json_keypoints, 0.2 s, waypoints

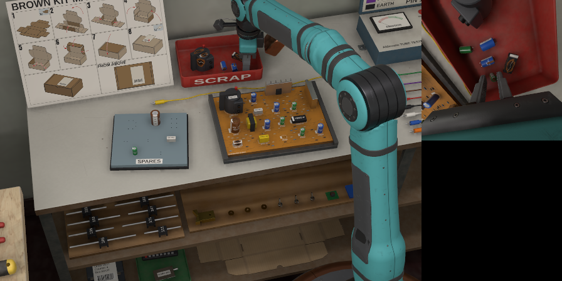R 762 213 830, 0 0 -100, 99 -17 0, 23. Camera -687 559 2287, 62 -10 -77, -16 -99 1
{"arm": {"points": [762.1, 212.6, 950.5, 741.0, 216.3, 830.4, 783.8, 208.8, 830.6]}}

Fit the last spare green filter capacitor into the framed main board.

{"arm": {"points": [751.9, 225.1, 980.9, 730.9, 228.9, 860.8, 773.7, 221.5, 861.0]}}
